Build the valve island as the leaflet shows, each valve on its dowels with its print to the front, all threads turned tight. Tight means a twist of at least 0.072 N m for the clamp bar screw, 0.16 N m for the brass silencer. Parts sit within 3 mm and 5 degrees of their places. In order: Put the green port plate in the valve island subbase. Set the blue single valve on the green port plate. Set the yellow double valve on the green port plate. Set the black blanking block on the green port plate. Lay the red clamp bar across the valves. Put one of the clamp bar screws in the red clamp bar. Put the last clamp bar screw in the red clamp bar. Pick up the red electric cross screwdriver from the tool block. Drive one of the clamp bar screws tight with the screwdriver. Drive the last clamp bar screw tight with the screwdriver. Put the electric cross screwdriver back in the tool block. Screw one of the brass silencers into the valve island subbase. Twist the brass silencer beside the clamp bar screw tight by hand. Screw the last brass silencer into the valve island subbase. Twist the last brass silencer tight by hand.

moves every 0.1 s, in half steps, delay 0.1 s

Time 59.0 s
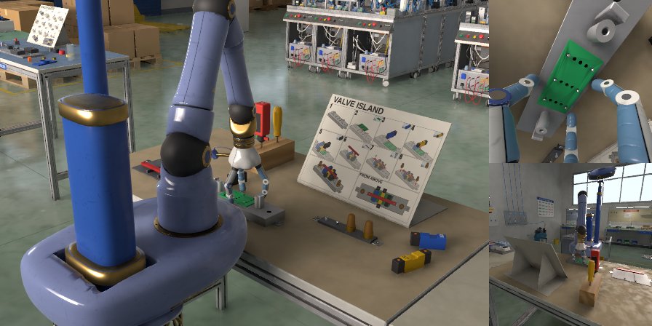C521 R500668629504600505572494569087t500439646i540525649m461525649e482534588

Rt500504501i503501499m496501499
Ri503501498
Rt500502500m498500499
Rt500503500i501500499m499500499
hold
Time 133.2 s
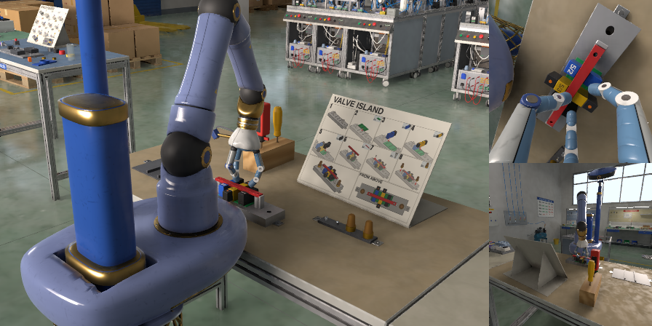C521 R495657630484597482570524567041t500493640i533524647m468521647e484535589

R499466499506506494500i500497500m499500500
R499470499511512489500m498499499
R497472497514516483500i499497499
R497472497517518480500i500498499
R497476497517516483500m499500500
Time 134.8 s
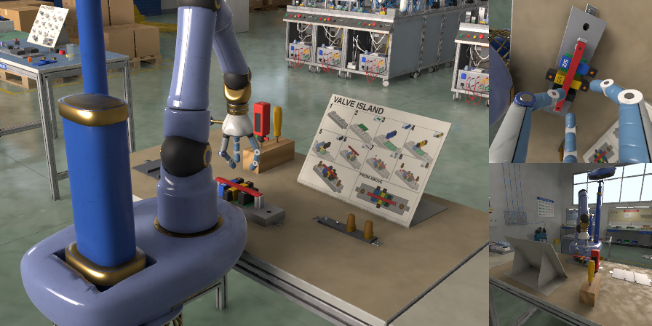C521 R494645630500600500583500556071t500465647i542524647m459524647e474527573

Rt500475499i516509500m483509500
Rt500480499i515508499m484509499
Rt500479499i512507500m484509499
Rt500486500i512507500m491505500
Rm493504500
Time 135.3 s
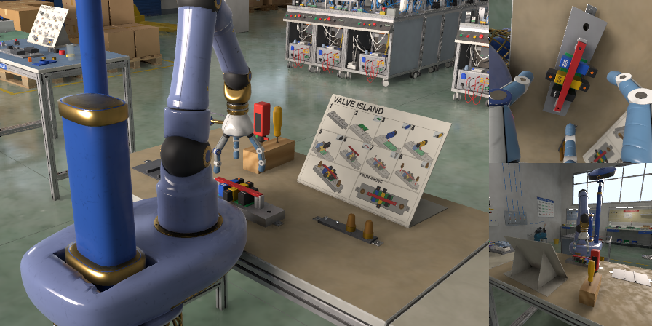C521 R494645630500600500583500556137t500422647i565537647m433538647e474528573

Rt500500501
Rt500499500i501501500
R506500497500504500500t500509500i496498500m505497500
R521500490500514500500t500511499i491495500m510494500
R543498483500526500500t500510499i490495500m510495500
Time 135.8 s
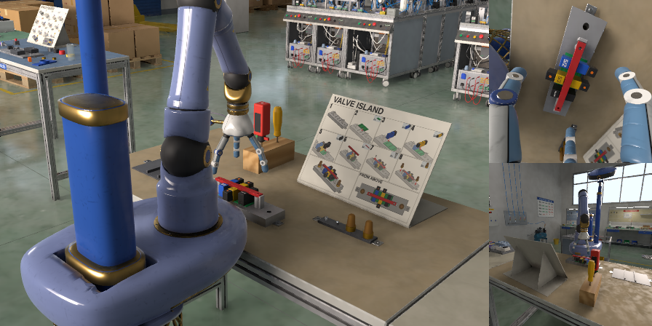C521 R496645630500600500584500554140t500424648i568539647m432539647e475527573

R568498472501540501500t500508499i491495499m509495499
R589500463500554500500t500506500i491495500m509495500
R604500457500564500500t500505500i491495500m510494500
R609502454500568500500t500505500i490494500m510494500
R612506452499570499500t500506500i491494500m510494500
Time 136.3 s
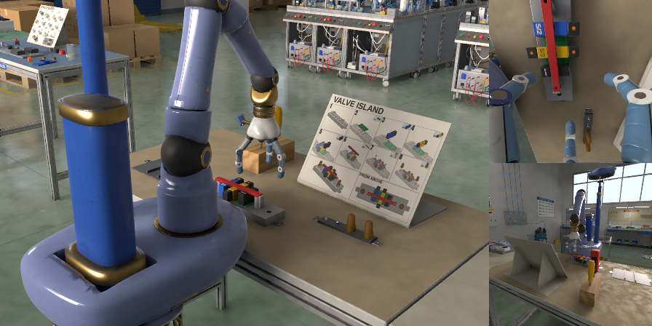C521 R518645621499600500600501509108t500436647i553531647m448530647e481528573

R608516450499572499500t500507500i491494500m510494500
R601532449500572497500t500508500i490494500m510494499
R592546449500568497500t500508500i490495498m510494496
R580550453500560497500t500508500i490494493m510494491
R561546460500550497500t500508500i490494489m511494487
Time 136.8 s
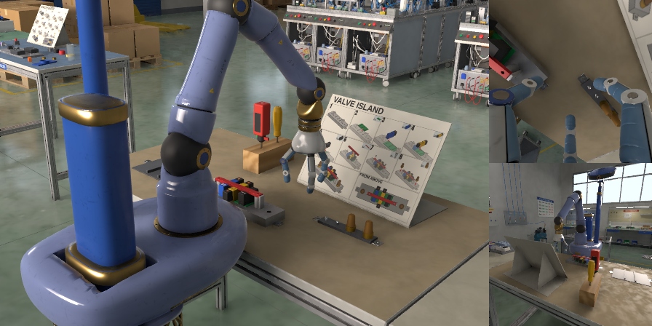C521 R546654607499600500584501446077t500447647i539522646m463521644e495535580

R541534471499534499500t500510498i489494488m510494490
R526520483499520499500t500512493i490494492m510495495
R511508494501510499500t500512489i490495496m509495498
R503502497t500512488i491495498m510495499
Rt500510492i490494499m505497499
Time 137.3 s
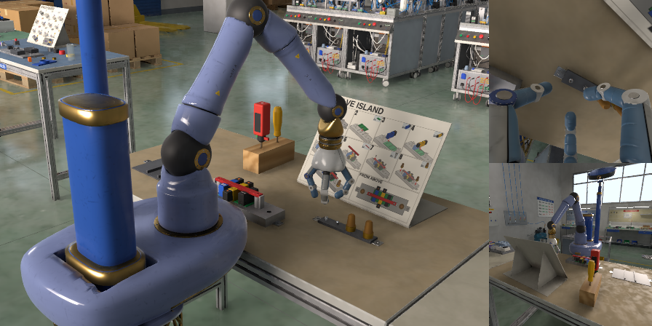C521 R554660602500600500568500427042t500464638i523513633m478513633e501538583

Rt500508496i496497500m504497500
Rt500506499i496498500m504498500
Rt500505500i497499500
Rt500505500m502499500
Rt500507500m501499500
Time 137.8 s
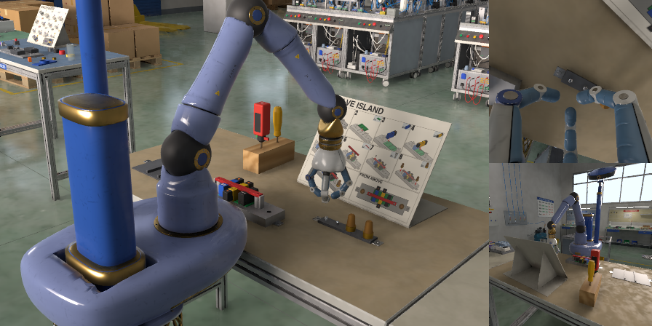C521 R554660602500600500569500427023t500476633i515509633m485509633e501538583

hold
Rt500505500
Rt500501499i498498498m503498498
Rt500499500i500499500m501500500
Rt500501500i501500500m499500500
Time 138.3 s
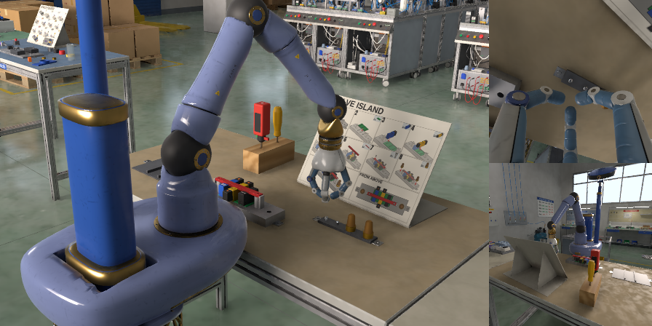C521 R554660602500600500569500427016t500482632i513508632m487508632e501538583

Ri501501501m499501501
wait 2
R500516503
R501534507
R503548509
R503552506
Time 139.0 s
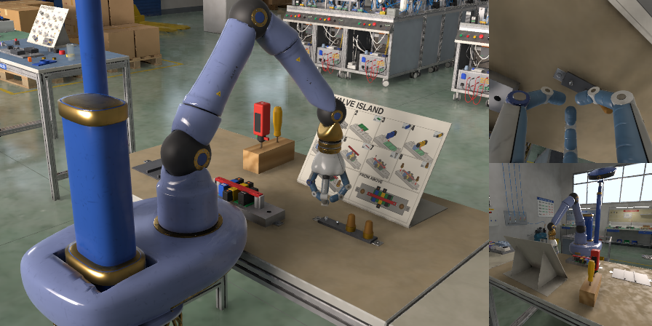C521 R554665603500600500569500427017t500484632i514508632m486508633e504542586

R501546504499500499500
R501534501
R500516500
hold
hold
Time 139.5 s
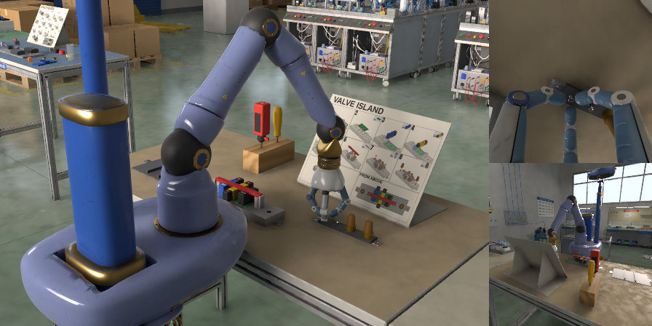C521 R555675603500600499569499427017t500484632i514508632m486508633e508546589

hold
R500500500
R500502500
R500504500
R500506500
R500506500
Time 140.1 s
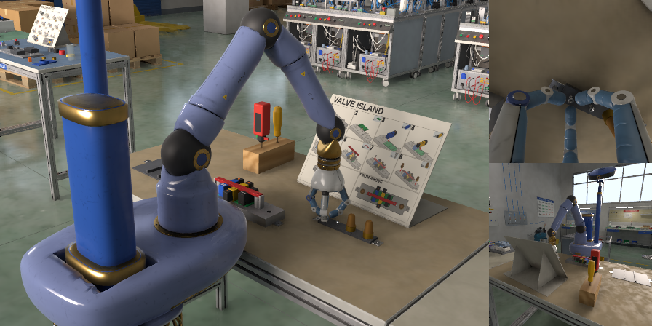C521 R555675603500600500569499427017t500484632i514508632m486508633e509546589

R500504500
R500504500
R500506500
R500506500
R500504500
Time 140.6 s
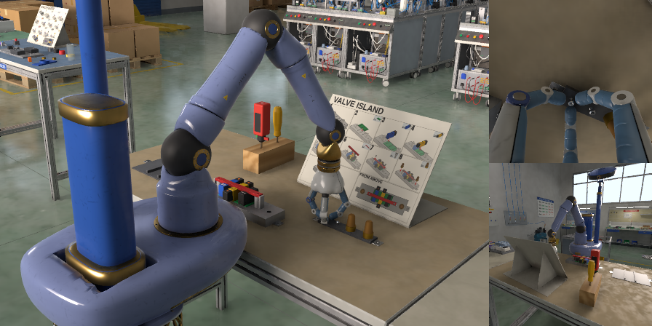C521 R555677603500600500569500427017t500484632i514508632m486508633e510547589

R500500500
Rm499500500
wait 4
Ri499499500m501500500
Rt500505500i496497500m504498500
hold
Ri496498500m504498500
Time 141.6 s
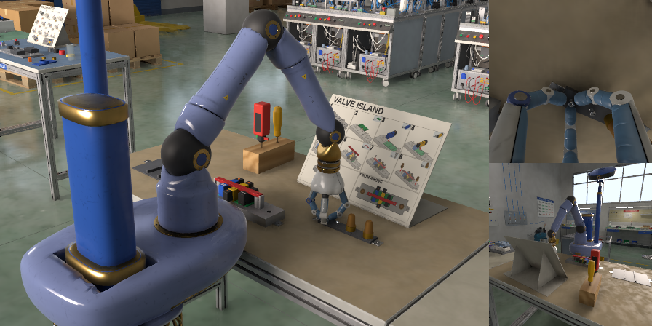C521 R555677603500600500569500427010t500487632i511506632m488507632e510547589

Rt500504500i496498500m504498500
R500502500t500504500i496498500m504498500
Rt500499500i499500500m500499500
Rt500501498i497498497m503498497
R500502500i496498496m504497496
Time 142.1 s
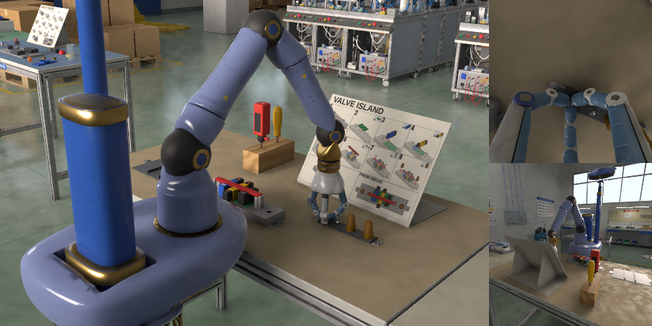C521 R555677603500600500569499427006t500489632i509505633m490506632e510547589

Rt500503498
Ri496498498m504498498
hold
hold
R500490500
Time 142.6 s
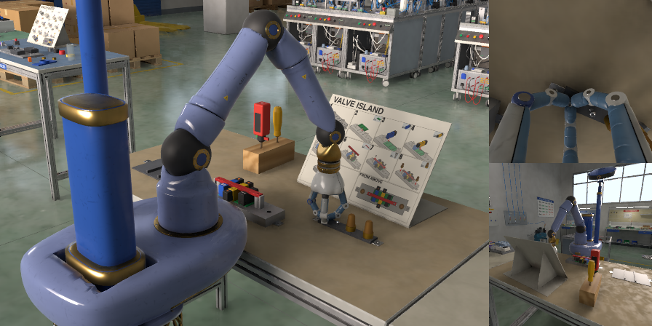C521 R555677603500600500569499427005t500489632i509505632m491505632e510547589

R500480500
R500472500
R496464501500496500500
R472458508500482500500
R448450515500466500500
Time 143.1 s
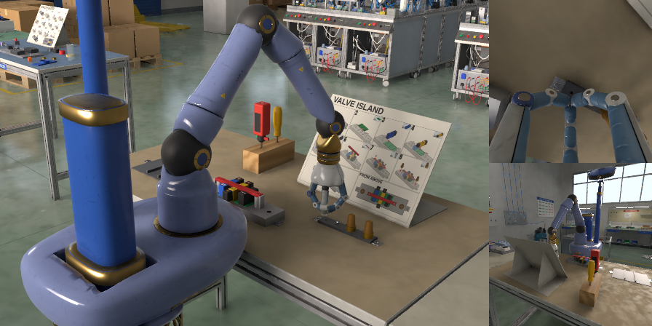C521 R554670604501600500571499430005t500489632i509505632m491505632e506544588

R426442525499450501500
R413438529499440501500
R406436530500436503500
R404438530500436503500
R402458526499438501500
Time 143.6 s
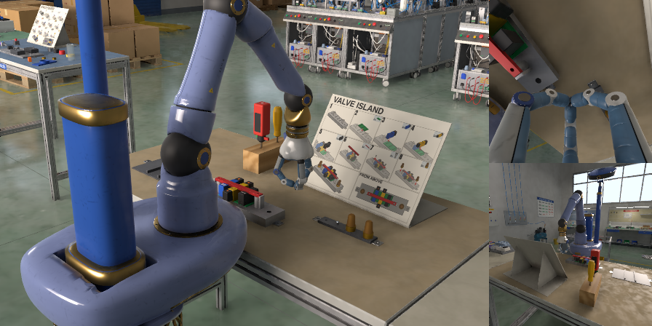C521 R529652611501600500598499480005t500489632i509505632m491505632e485530575

R399482520499438501500
R412508510499446501500
R429528505499458501500
R458534502500476503500
R484532501
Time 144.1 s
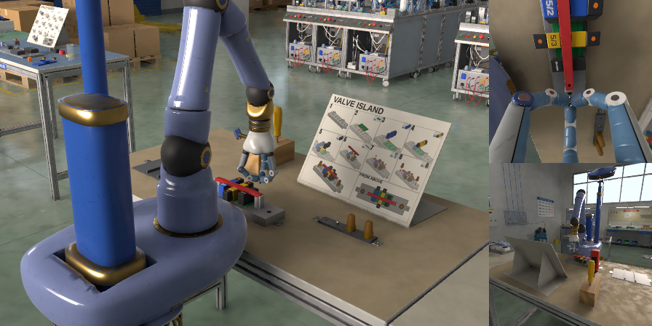C521 R508654614501600500597499523005t500489632i509505632m491505632e478528572

R499518499
R500506500
R500500500
hold
hold
R500500500
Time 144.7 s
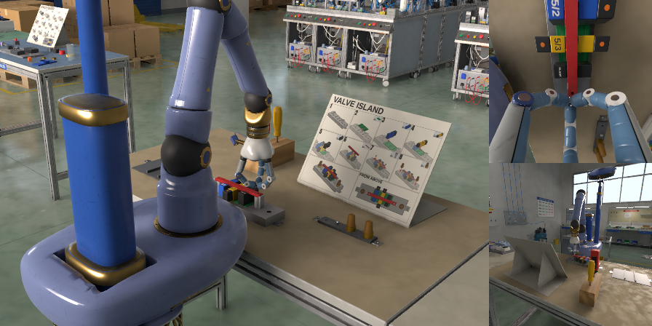C521 R508657614500600500597500523005t500489632i508505632m491505632e480528574

hold
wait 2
R500502500
R501506501
R503508503
R504506501
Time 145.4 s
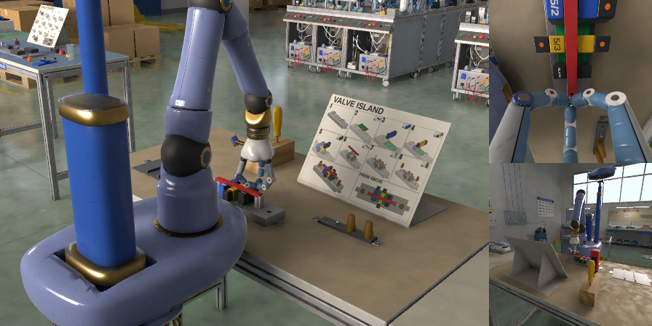C521 R508658614500600500597500523005t500489632i508505632m491505632e480529575

R503506500
R501506501i497498498m504497497
R501506501
R500504500
R500504500
